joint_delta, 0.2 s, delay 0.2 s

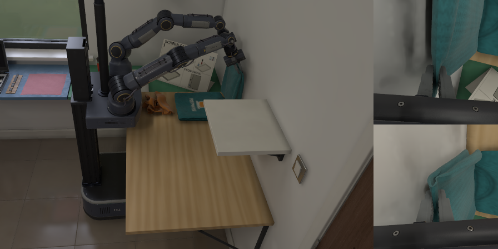R joints -14 61 22 34 -52 69 -60, 742 -57 1156, 50 -1 -87, -87 3 -50, 7. L joints -23 57 -36 41 9 59 89, 747 152 1156, 50 -1 -87, -87 3 -50, 8. Torso joints 592. Base. Camera 85 -1688 2172, 17 74 -64, 98 -15 9

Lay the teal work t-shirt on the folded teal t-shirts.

R508498507523489486514497 L497499500520500481499497 B500500500
